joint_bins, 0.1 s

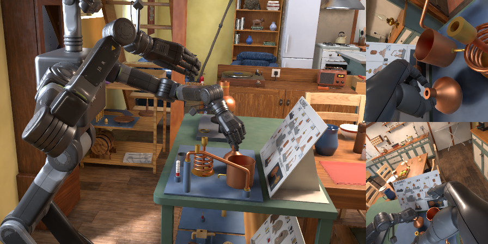R joints 56 72 -8 125 93 -73 86, 390 -236 445, 22 83 -52, 96 -27 -1, 96, tips 15 -12 123, 21 106 124, 4 106 125, -13 107 122, -28 104 102. L joints 67 19 -66 78 55 -57 -18, 597 2 97, 34 12 -93, -41 91 -3, 8, tips 15 -30 124, 15 -63 126, 6 -44 74, -10 -40 66, -21 -40 59. Torso joints 366. Base. Camera 463 -1359 609, -5 95 -30, 100 6 3

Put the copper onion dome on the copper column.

128 128 128 128 128 128 128 255 128 128 128 128 128 128 128 128 128 128 128 128 128 128 128 128 128 128 128 128 128 128 13 128 127 127 128 130 127 128 128 128 128 128 128 128 128 128 128 128 128 128
